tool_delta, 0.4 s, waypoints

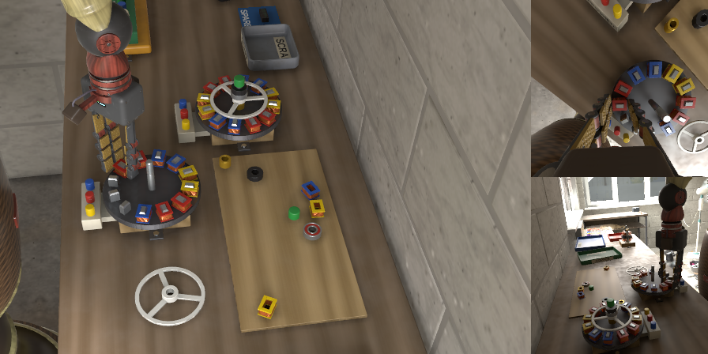R -214 919 917, 0 100 0, 82 0 -57, 34. Camera 984, 3 72 70, 100 -4 0

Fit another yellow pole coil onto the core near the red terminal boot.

R500500490500500500499
